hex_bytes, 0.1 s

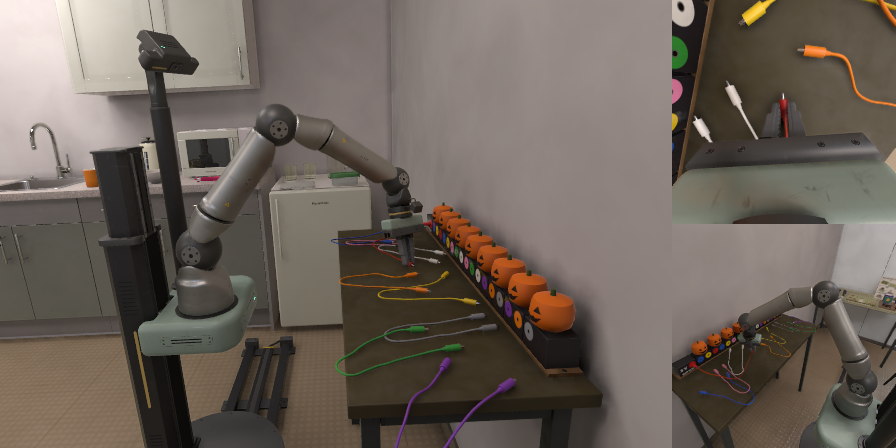R 183 403 1069, 12 97 -23, -89 0 -46, 10. Base. Camera 418, -1 26 97, 100 5 0

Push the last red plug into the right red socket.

7FE7FE77B8027FF7F2FF3800800800
